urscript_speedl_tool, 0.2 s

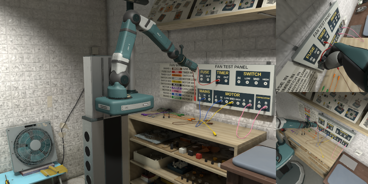R 379 81 1729, 27 39 88, 82 38 -42, 0, tips 11 44 124, 17 49 125, 7 45 63. Base. Camera 457, 0 14 99, 100 1 0

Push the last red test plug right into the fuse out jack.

speedl(in_tool([0.000, 0.000, 0.000, 0.00, 0.00, 0.00]), a=5)
rq_move(255)
set_thumb([0.000, 0.000, 0.000])
set_index([0.000, 0.000, 0.000])
set_middle([0.000, 0.000, 0.000])
set_base([0.000, 0.000, 0.00])
